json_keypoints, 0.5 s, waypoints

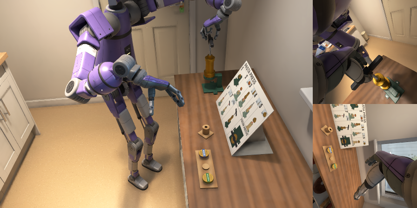R 538 -369 368, 57 -40 -72, 57 82 0, 96, tips 15 -12 123, 21 106 124, 4 106 125, -13 107 122. L 401 298 347, -1 0 -100, 97 26 -1, 35, tips 20 -22 124, 22 -75 125, 6 -70 124, -10 -42 58. Base. Camera 1013 -1019 1014, -49 62 -61, 82 56 -9
{"right": {"points": [469.2, -321.3, 454.8, 504.5, -416.6, 368.5, 570.7, -321.4, 368.4], "thumb": [15.0, -12.1, 123.1], "index": [21.1, 105.6, 124.2], "middle": [3.9, 106.3, 125.3], "ring": [-12.5, 106.7, 121.6]}, "left": {"points": [401.5, 298.8, 467.0, 427.5, 305.5, 346.8, 374.2, 291.3, 347.1], "thumb": [20.4, -22.3, 123.9], "index": [22.2, -74.7, 125.4], "middle": [5.7, -70.3, 124.5], "ring": [-10.0, -42.1, 58.0]}, "base": [0.0, 0.0, 0.000]}

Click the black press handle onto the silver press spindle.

{"right": {"points": [468.9, -321.4, 455.3, 504.2, -416.6, 369.0, 570.5, -321.4, 369.0], "thumb": [14.9, -12.0, 123.1]}, "left": {"points": [396.5, 317.8, 515.1, 447.6, 333.1, 398.0, 363.9, 292.6, 393.2], "thumb": [15.7, -2.5, 124.2], "index": [24.0, -91.0, 125.2], "middle": [5.8, -90.6, 125.6], "ring": [-10.0, -40.3, 65.4]}, "base": [0.0, -0.1, 0.000]}
